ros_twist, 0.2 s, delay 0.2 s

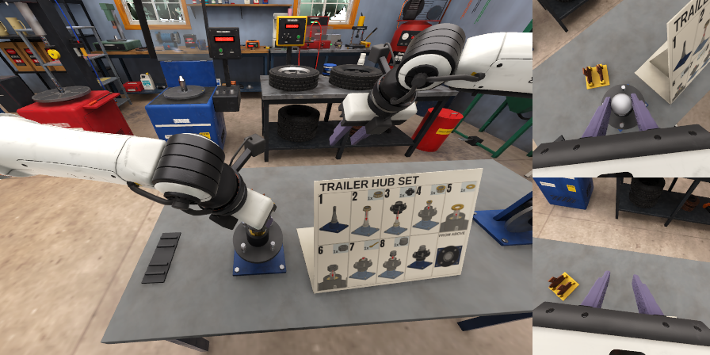R 583 -241 1082, 57 0 -82, 0 -100 0, 50. L 403 4 986, 38 -26 -89, -56 -83 0, 44. Base. Camera 153 -4 1338, 74 -3 -67, -5 -100 0

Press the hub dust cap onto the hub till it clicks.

right_twist: {linear: {x: 0.000, y: 0.000, z: 0.000}, angular: {x: 0.00, y: 0.00, z: 0.00}}
right_gripper: {position: 0.050}
left_twist: {linear: {x: 0.001, y: -0.003, z: -0.040}, angular: {x: 0.00, y: 0.00, z: 0.00}}
left_gripper: {position: 0.034}
cmd_vel: {linear: {x: 0.000, y: 0.000}, angular: {z: 0.00}}
